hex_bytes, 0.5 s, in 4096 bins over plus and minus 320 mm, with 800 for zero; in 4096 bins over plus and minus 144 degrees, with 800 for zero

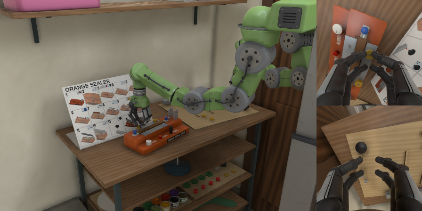R 469 581 1647, 0 100 0, -93 0 -36, 28, tips 18 -22 146, 18 22 146, -18 22 147, -18 -22 147. L -92 627 1296, -1 100 -1, -89 0 46, 9, tips 19 12 146, 18 -13 146, -18 -11 145, -18 10 145. Base. Camera 716, 0 38 92, 100 1 0

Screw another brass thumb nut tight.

800800800800800800C718008008008008008008008008008008008008327B18008027FEB8BEB97FA80A7FC8007F98028007FA7FD80080E802800800800
